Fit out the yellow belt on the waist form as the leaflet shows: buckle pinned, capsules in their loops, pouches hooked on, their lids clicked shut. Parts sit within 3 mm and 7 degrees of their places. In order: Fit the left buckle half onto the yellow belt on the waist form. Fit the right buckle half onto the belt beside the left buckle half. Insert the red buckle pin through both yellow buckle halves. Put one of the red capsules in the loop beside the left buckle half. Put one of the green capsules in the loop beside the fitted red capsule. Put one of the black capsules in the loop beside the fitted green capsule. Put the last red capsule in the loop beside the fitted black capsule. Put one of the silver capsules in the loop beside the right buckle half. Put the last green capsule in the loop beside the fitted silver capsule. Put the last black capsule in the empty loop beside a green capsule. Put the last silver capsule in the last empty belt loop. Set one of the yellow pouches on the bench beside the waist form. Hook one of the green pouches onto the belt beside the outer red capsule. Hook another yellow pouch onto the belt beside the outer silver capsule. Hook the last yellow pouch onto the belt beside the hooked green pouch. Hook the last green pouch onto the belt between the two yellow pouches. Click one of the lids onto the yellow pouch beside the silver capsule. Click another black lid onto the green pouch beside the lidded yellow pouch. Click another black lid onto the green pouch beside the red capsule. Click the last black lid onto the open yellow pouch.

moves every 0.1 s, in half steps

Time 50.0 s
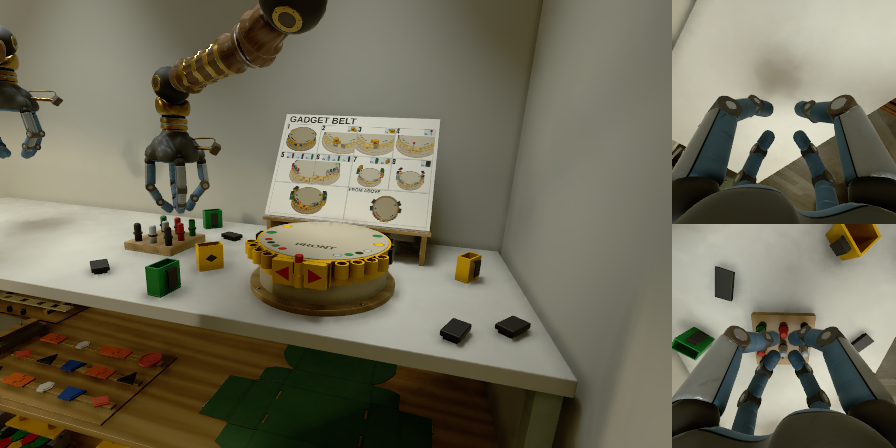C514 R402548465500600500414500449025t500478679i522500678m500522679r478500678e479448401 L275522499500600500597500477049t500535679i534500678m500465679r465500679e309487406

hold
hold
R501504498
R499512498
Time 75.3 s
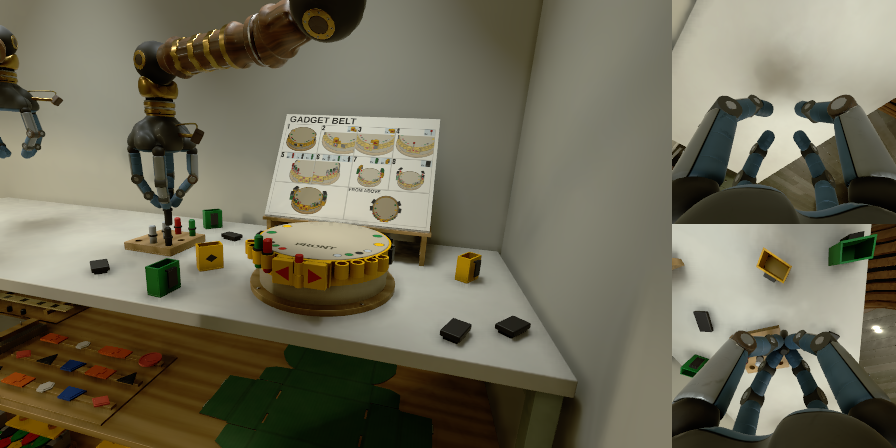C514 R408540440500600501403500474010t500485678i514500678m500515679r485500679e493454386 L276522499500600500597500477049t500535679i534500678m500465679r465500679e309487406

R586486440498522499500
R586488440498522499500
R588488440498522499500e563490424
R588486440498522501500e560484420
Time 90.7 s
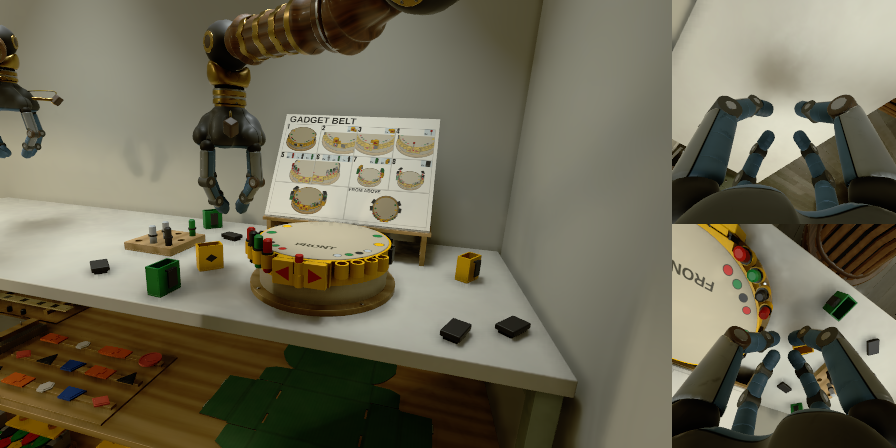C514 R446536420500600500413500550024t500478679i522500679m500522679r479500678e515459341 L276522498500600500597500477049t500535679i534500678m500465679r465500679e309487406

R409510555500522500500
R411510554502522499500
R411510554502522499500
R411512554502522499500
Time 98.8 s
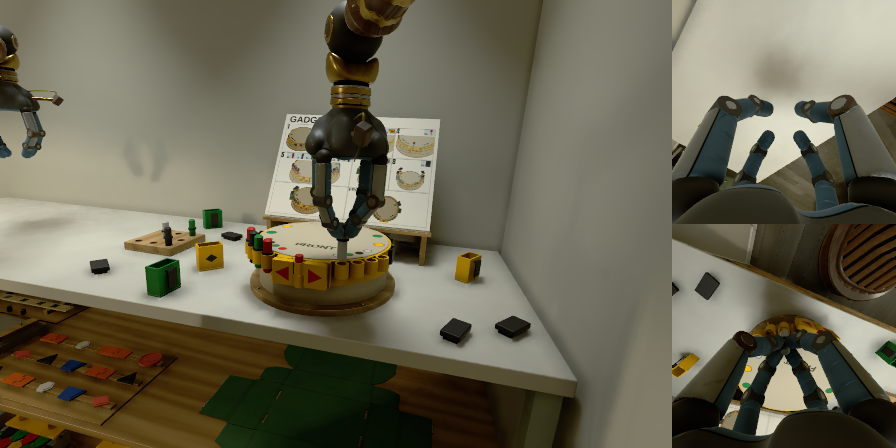C514 R503536385500600500421500561010t500486678i516500678m500516679r486500678e527435288 L276522498500600500597500477049t500535679i534500678m500465679r465500679e309486406

hold
hold
R496498499
R494498500
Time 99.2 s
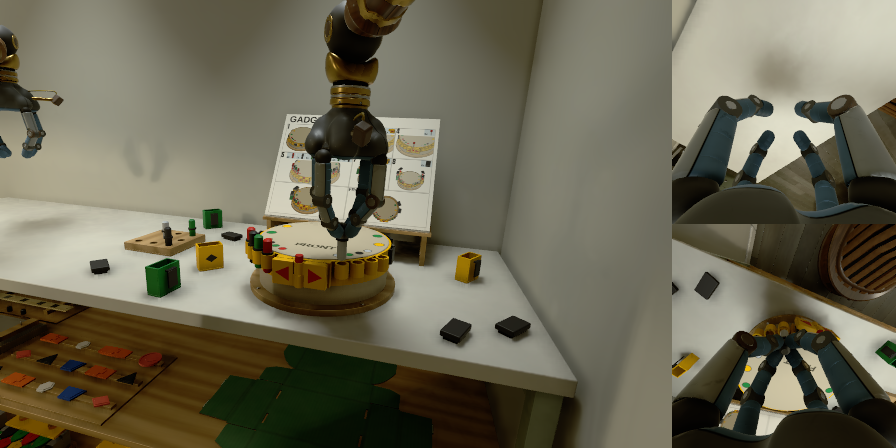C514 R502536385500600500421500561010t500486678i516500678m500516679r486500678e527435288 L276522498500600500597500477049t500535679i534500678m500465679r465500679e309486406

hold
hold
hold
R498500499501500502500
R500502500
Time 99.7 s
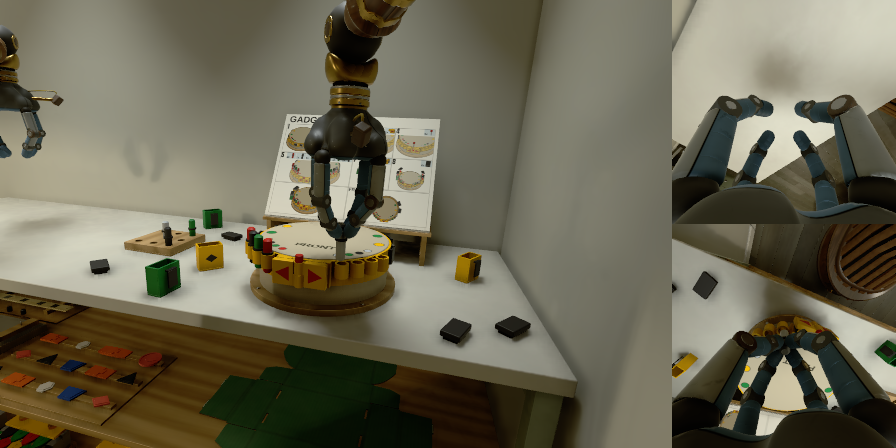C514 R502536385499600500421500561010t500486678i516500678m500516679r486500678e527436288 L276522499500600500597500477049t500535679i534500678m500465679r465500679e309486406

R501506502
R499510502499500502500
R498516501
R500522500t500509495i486499492m502485492r512501493
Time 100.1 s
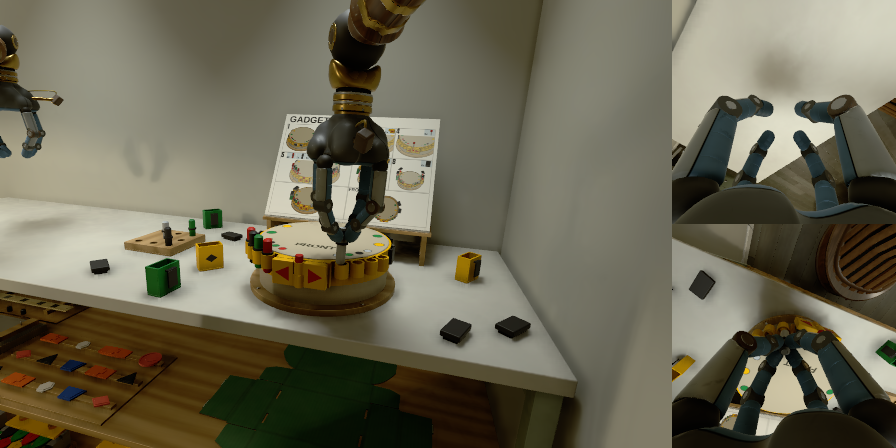C514 R503538386498600499421499561009t500486678i516500678m500515679r486500678e527436289 L276522498500600500597500477049t500535679i534500678m500465679r465500679e309486406

R498534499t500503499i495500498m501495498r504500498
R495546497t500499500i501501500m500501500r499500500
R496544499i502501501m499502501
R496544499t500500499i503503501m499505503r498502500
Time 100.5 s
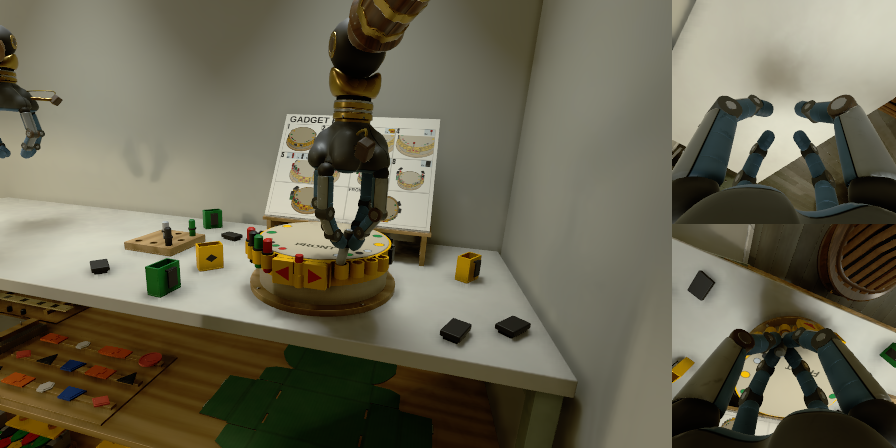C514 R504542385499600499421500561015t500480680i518497678m500515678r483498679e526438290 L276522498500600500597500477049t500535679i534500678m500465679r465500679e309486406

Rt500501498i504504501m500507503r498502500
R494518500t500498498i504502499m500506500r497501499
Rt500496500i503500500r496500500
Rm500503500r496500501
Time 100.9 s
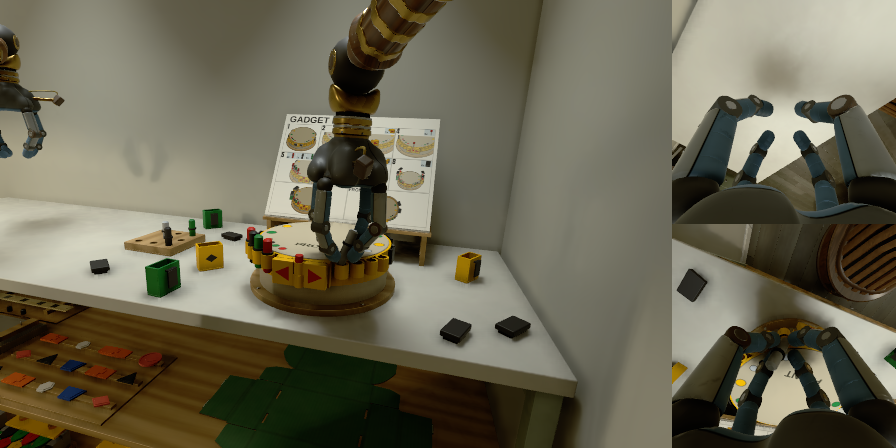C514 R503546386498600499421499561023t500479678i521500678m500522679r480500678e525440291 L276522499500600500597500477049t500535679i534500678m500465679r465500679e309486406

hold
hold
hold
hold
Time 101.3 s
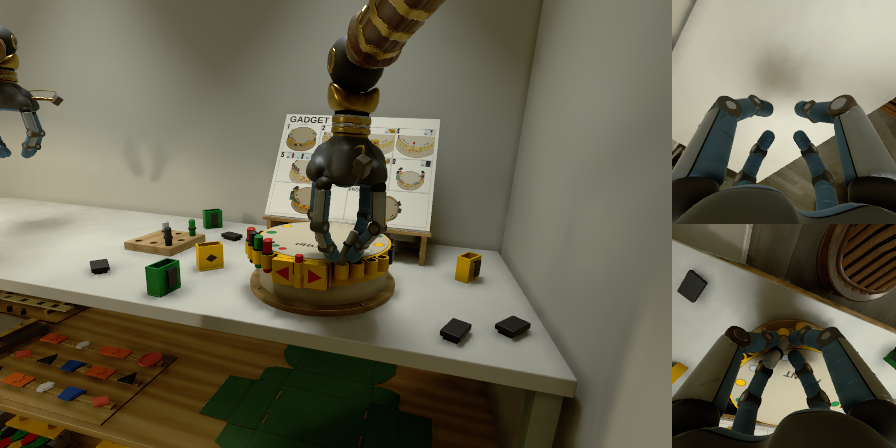C514 R503546386498600499421499561024t500478679i522500678m500522679r478500679e525440290 L276522498500600500597500477049t500535679i534500678m500465679r465500679e309486406

hold
hold
hold
hold
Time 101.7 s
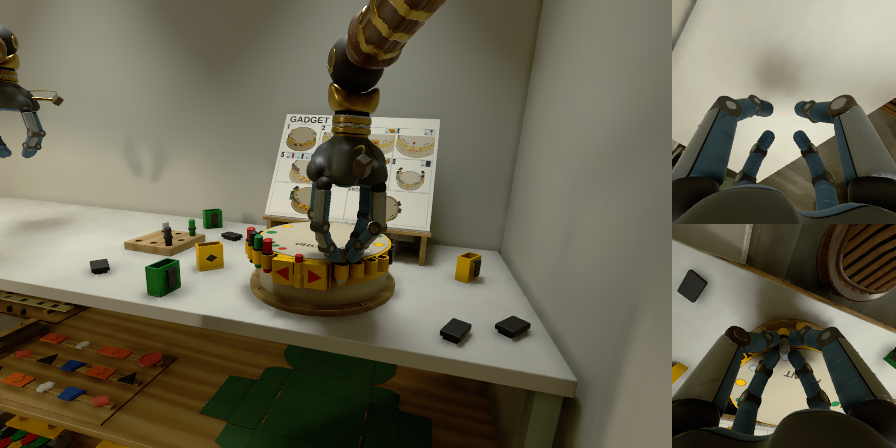C514 R503546386498600499421499561024t500478679i522500678m500522679r478500679e525440290 L276522498500600500597500477049t500535679i534500678m500465679r465500679e309486406

hold
hold
R498488499
R496474499
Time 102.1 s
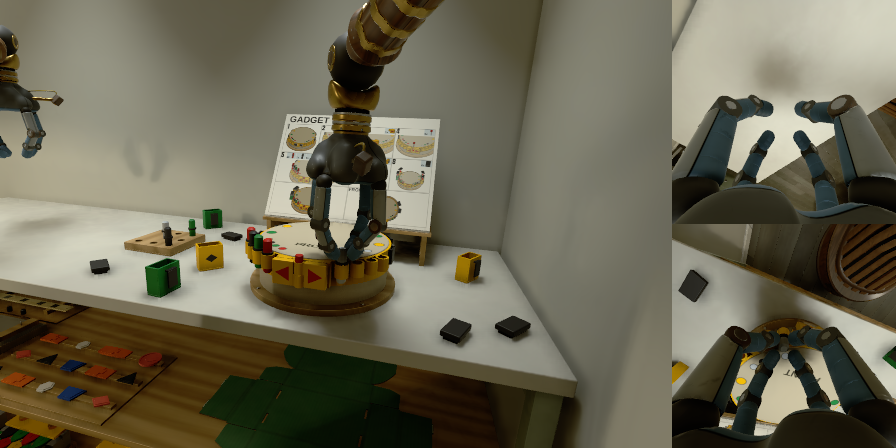C514 R503545386498600499421499561024t500478679i522500678m500522679r478500679e526440290 L276522499500600500597500477049t500535679i534500678m500465679r465500679e309486406

R489460505
R481452515500498500500
R463458531
R444472548500498500500
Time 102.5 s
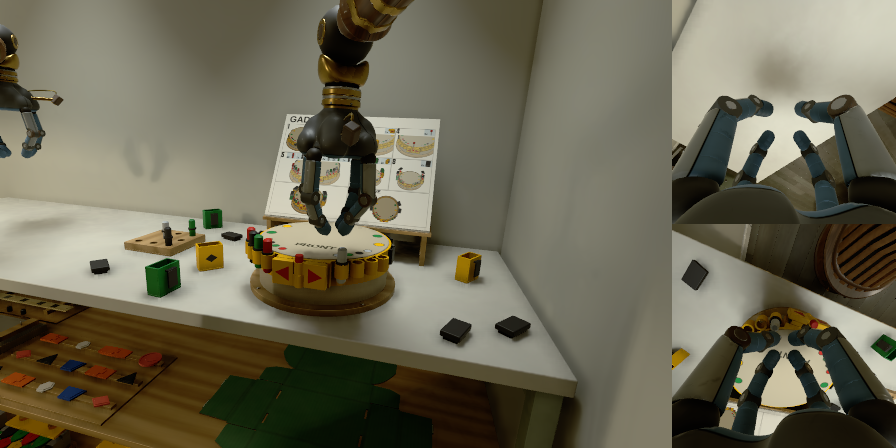C514 R497536391498600499420499561024t500478679i522500678m500522679r478500679e528437293 L276522498500600500597500477049t500535679i534500678m500465679r465500679e309486406

R431490561500496500500
R423500568499496498500
R419506571499496498500
R419506571502496499500
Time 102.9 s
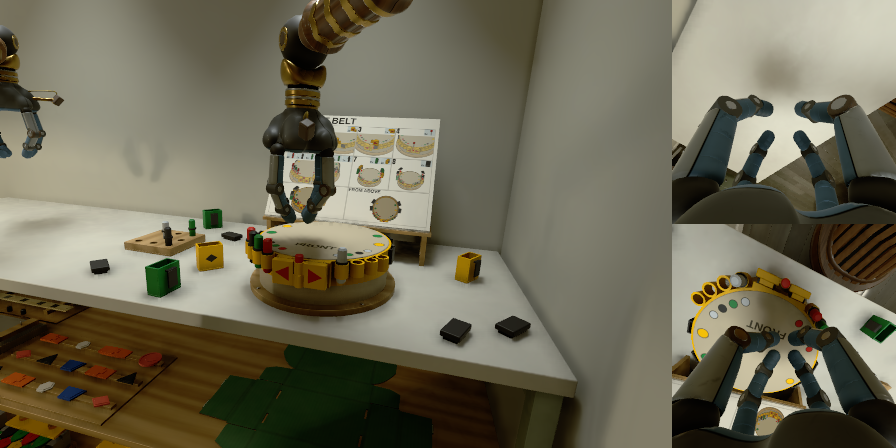C514 R480536407499600499419500558024t500478679i522500678m500522679r478500679e527445313 L276522499500600500597500477049t500535679i534500678m500465679r465500679e309486406

R419506569
R419504569502498499500
R421504570502496499500
R422506572502496499500
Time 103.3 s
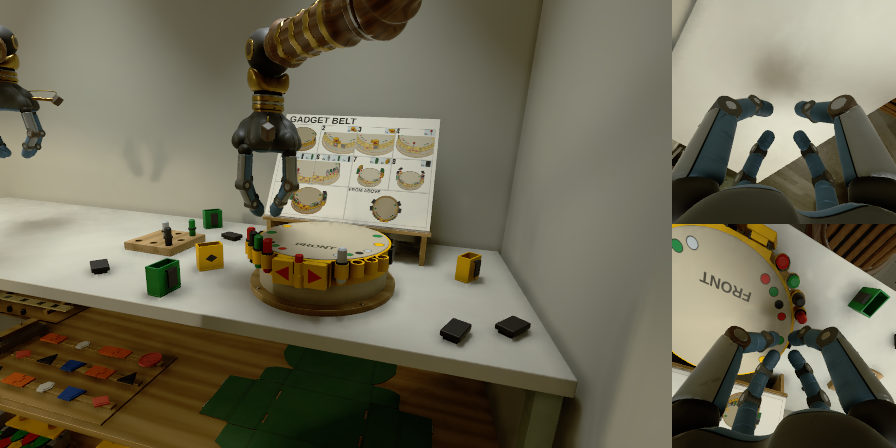C514 R463537423499600499417500556024t500478679i522500678m500522679r478500679e521452334 L276522498500600500597500477049t500535679i534500678m500465679r465500679e309486406

R421506570502496499500
R421506568502496499500
R421506568502496499500
R421504570e451510596
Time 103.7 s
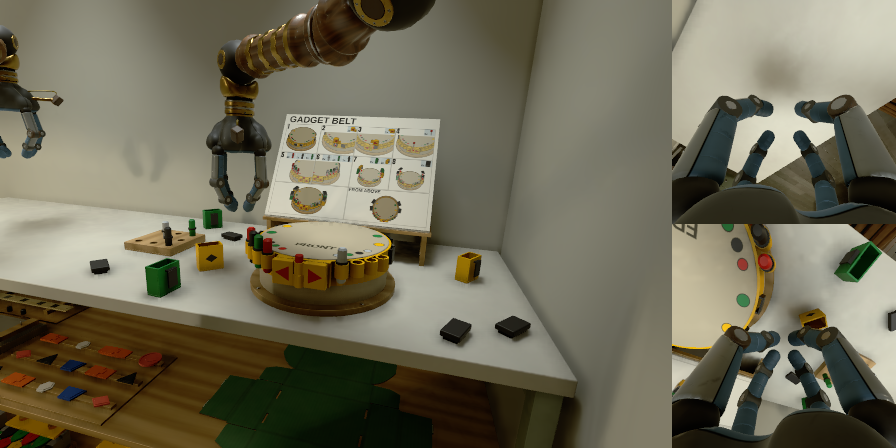C514 R445539439499600498416500554024t500478679i522500678m500522679r478500679e511458355 L276522499500600500597500477049t500535679i534500678m500465679r465500679e309486406

R421504570504498499500
R421506570504496499500
R421506570502496501500
R423504570502496501500
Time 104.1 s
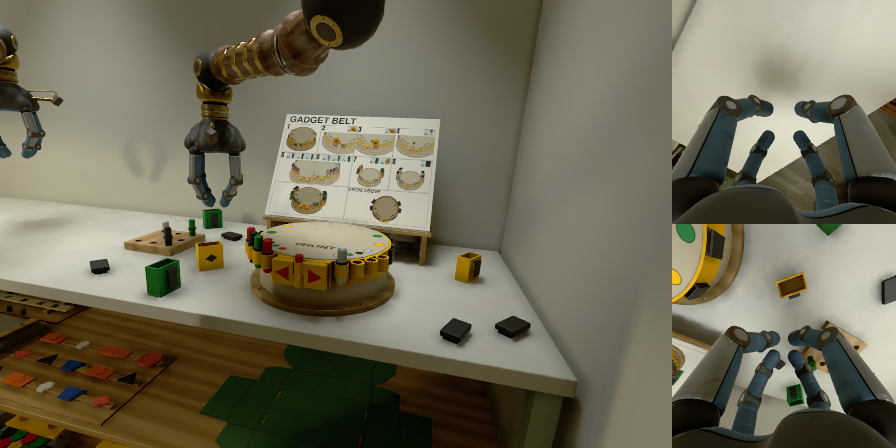C514 R428541455499600499415500552024t500478679i522500678m500522679r478500679e498459375 L276522499500600500597500477049t500535679i534500678m500465679r465500679e309487406

R423504570504496499500e431492582
R423506570504496499500e428486579
R427508567e426488571
R433510561504498501500e429490562
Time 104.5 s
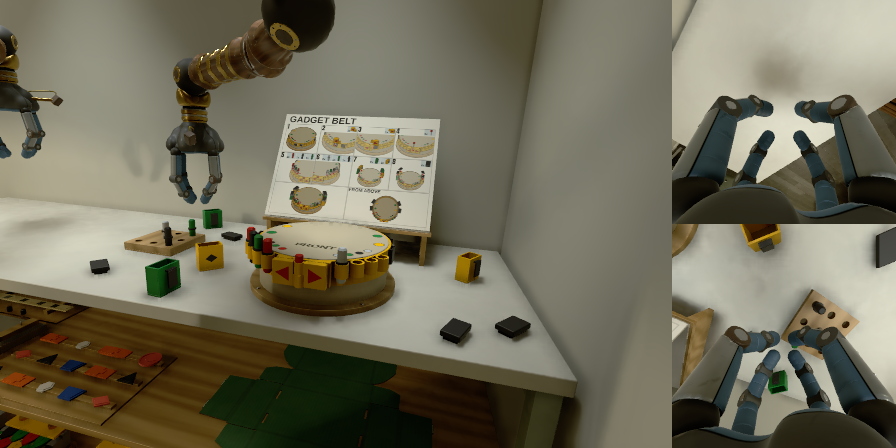C514 R413543469500600499413501550024t500478679i522500678m500522679r478500679e482457392 L276522499500600500597500477049t500535679i534500678m500465679r465500679e309487406

R450514546504498501500
R469516531
R488516516502498501500
R500512506
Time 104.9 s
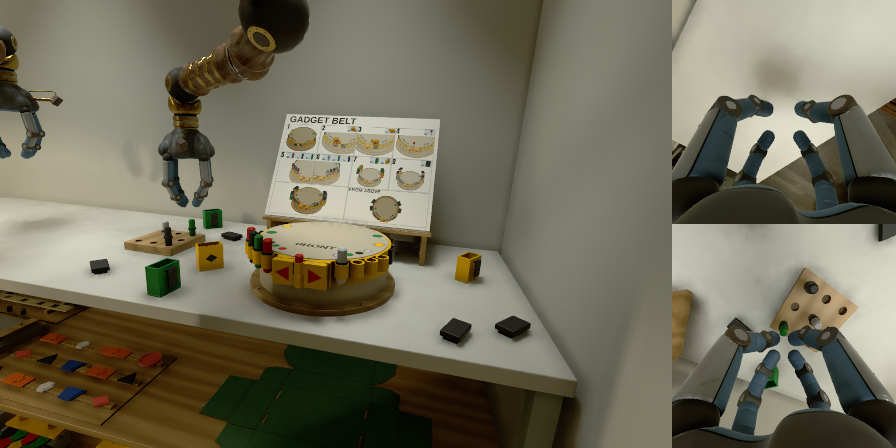C514 R404547477500600499413500549024t500478679i522500678m500522679r478500679e472456399 L275522499500600500597500477049t500535679i534500678m500465679r465500679e309487406

hold
hold
R501498498
hold
hold
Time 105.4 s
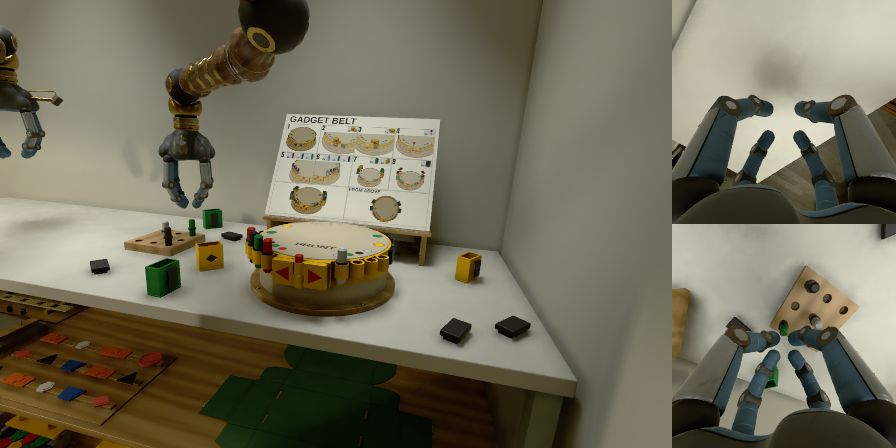C514 R404547477500600500413500549024t500478679i522500678m500522679r478500679e472457399 L275522499500600500597500477049t500535679i534500678m500465679r465500679e309487406

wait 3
R503498497
R505498497
R505498495
hold
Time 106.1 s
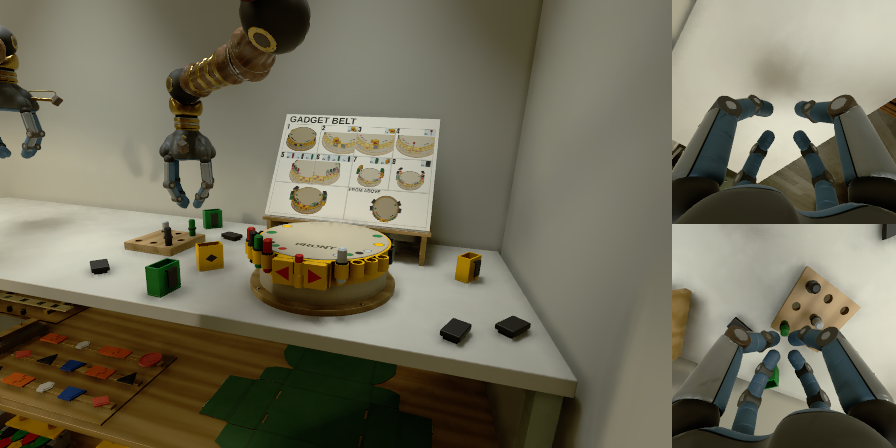C514 R405547477500600500413500549024t500478679i522500678m500522679r478500679e472457399 L275522499500600500597500477049t500535679i534500678m500465679r465500679e309487406

hold
R501506498
R501514498
R501522496
